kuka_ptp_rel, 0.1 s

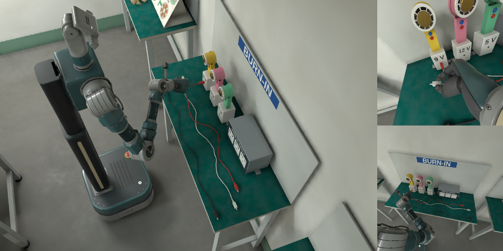R joints 15 19 -45 118 -9 -69 106, 513 52 889, 39 66 -64, 83 -55 -8, 1, tips 12 34 124, 18 55 126, 7 45 63, -10 42 56, -22 42 51. Torso joints 712. Base. Camera 21 -1095 2396, 22 49 -84, 91 -42 0

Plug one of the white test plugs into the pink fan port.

PTP_REL {A1 -0.64, A2 -1.39, A3 0.69, A4 0.74, A5 -2.47, A6 -3.16, A7 1.94}
GRIP(0.2)
